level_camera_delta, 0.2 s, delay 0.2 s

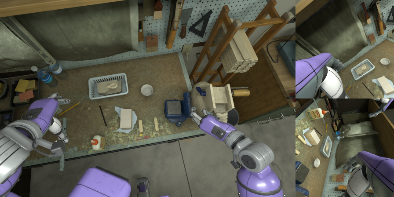R 222 626 163, 8 67 74, -96 -15 24, 78, tips 15 0 125, 24 93 126, 6 93 126, -10 40 66. L -247 460 104, 0 100 0, 17 0 -98, 96, tips 15 12 123, 21 -106 124, 4 -106 125, -13 -107 122. Camera 983, -1 94 35, 100 1 0

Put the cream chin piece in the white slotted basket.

R582495474505473483499t500500500i500500500m500500500r500500500 L499500500
